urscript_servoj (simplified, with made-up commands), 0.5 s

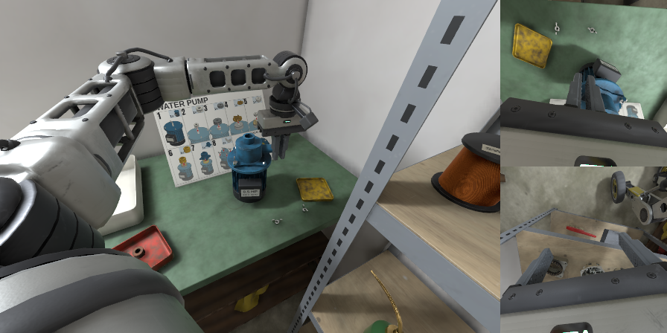R joints 47 136 -120 133 67 -25 2, 13 -457 46, 0 0 -100, 0 100 0, 110. L joints 97 49 -94 89 -85 91 -86, 491 267 212, 0 0 -100, -81 58 0, 9. Torso joints 435. Base. Head 39 39. Camera 107 54 520, 60 49 -63, 63 -78 0
right: servoj([0.8141, 2.3655, -2.0936, 2.3130, 1.1677, -0.4375, 0.0417])
right: rq_move(0)
left: servoj([1.6958, 0.8629, -1.6462, 1.5565, -1.4892, 1.5951, -1.5039])
left: rq_move(235)
set_torso([0.435])
set_base([0.000, 0.000, 0.0000])
set_head([0.6811, 0.6790])

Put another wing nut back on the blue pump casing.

left: servoj([1.5007, 0.5744, -1.6912, 1.3231, -1.5913, 1.3999, -1.3783])
left: rq_move(224)
